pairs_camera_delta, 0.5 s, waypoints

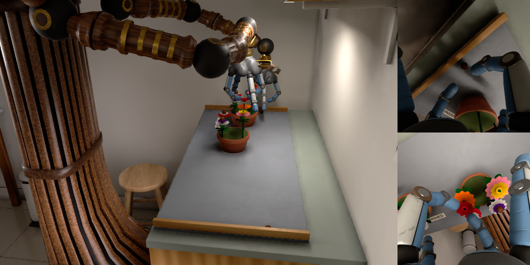R 185 -135 1417, 3 92 40, -98 11 -19, 28, tips 0 -24 162, 127 0 172, 0 23 163, -132 0 169. L 331 -159 1802, 2 92 40, 99 3 -12, 44, tips 0 32 163, 146 0 157, 0 -32 163, -146 0 158. Base. Camera 1511, -3 -91 -41

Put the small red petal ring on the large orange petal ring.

R: position x=+0 y=+1 z=+0 rotation rx=+0.2 ry=+0.1 rz=-0.2 grip=-15 thumb thumb_x=+0 thumb_y=+2 thumb_z=-1 index index_x=+6 index_y=+0 index_z=-4 middle middle_x=+0 middle_y=-4 middle_z=-2 ring ring_x=-1 ring_y=+0 ring_z=+0 | L: position x=+0 y=+32 z=+13 rotation rx=+0.3 ry=+0.8 rz=-0.3 grip=-1 thumb thumb_x=+0 thumb_y=+0 thumb_z=+0 index index_x=+0 index_y=+0 index_z=+0 middle middle_x=+0 middle_y=+0 middle_z=+0 ring ring_x=+0 ring_y=+0 ring_z=+0 | base forward=+0 left=+0 turn_left=+0.0
